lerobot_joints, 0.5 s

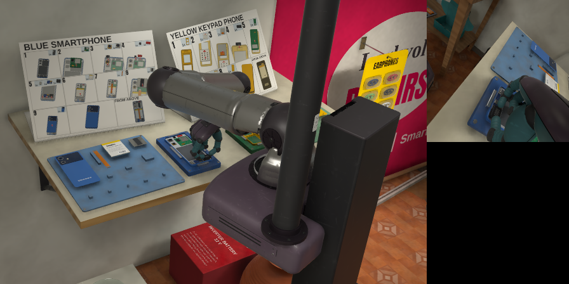R joints 0 96 -71 82 106 102 -159, 460 -227 20, -1 -6 -100, 26 96 -6, 8, tips 17 31 107, 18 62 108, 7 45 64, -10 42 57, -21 41 52. Torso joints 856. Base. Camera -525 971 1042, 53 -66 -53, -75 -66 7
{"j1.pos": -0.2, "j2.pos": 95.8, "j3.pos": -71.2, "j4.pos": 82.1, "j5.pos": 105.7, "j6.pos": 101.7, "j7.pos": -159.1, "grip.pos": 8, "thumb_x.pos": 17.5, "thumb_y.pos": 30.5, "thumb_z.pos": 106.9, "index_x.pos": 17.8, "index_y.pos": 62.1, "index_z.pos": 108.0, "middle_x.pos": 6.5, "middle_y.pos": 44.8, "middle_z.pos": 64.2, "ring_x.pos": -9.9, "ring_y.pos": 42.3, "ring_z.pos": 57.3, "little_x.pos": -21.3, "little_y.pos": 41.3, "little_z.pos": 52.4, "t1.pos": 855.8, "forward.pos": 0.0, "left.pos": 0.0, "turn_left.pos": 0.0}

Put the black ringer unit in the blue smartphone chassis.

{"j1.pos": 0.2, "j2.pos": 96.3, "j3.pos": -70.8, "j4.pos": 80.9, "j5.pos": 105.7, "j6.pos": 101.0, "j7.pos": -158.7, "grip.pos": 0, "thumb_x.pos": 17.3, "thumb_y.pos": 33.7, "thumb_z.pos": 105.3, "index_x.pos": 18.3, "index_y.pos": 57.4, "index_z.pos": 106.0, "middle_x.pos": 6.6, "middle_y.pos": 44.4, "middle_z.pos": 64.4, "ring_x.pos": -10.0, "ring_y.pos": 42.6, "ring_z.pos": 57.2, "little_x.pos": -21.0, "little_y.pos": 40.8, "little_z.pos": 53.0, "t1.pos": 855.8, "forward.pos": 0.0, "left.pos": 0.0, "turn_left.pos": 0.0}
